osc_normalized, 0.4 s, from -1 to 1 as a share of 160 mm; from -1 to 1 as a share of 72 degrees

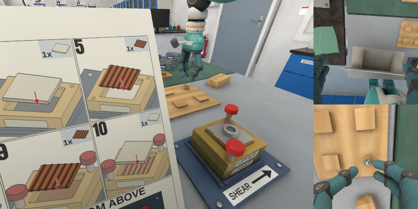R 586 -358 72, 0 0 -100, 100 -2 0, 26, tips 0 -22 146, 12 20 146, -12 21 146. L 504 206 426, 0 0 -100, 0 -100 0, 126, tips 0 75 145, 12 -74 147, -12 -74 147. Base. Head -25 33. Camera 189 -38 256, 76 -35 -54, -42 -91 0

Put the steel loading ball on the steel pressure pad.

[0.006, -0.002, -0.082, 0.000, 0.000, 0.000, 0.59, 0.000, 0.000, 0.000, 0.000, 0.000, 0.000, 0.000, 0.000, 0.000, 0.000, 0.000, 0.000, 0.000, 0.000, 0.000, -1.00, 0.000, 0.000, 0.000, 0.000, 0.000, 0.000, 0.000, 0.000, 0.000, 0.000, 0.000, 0.000, 0.000, 0.000]
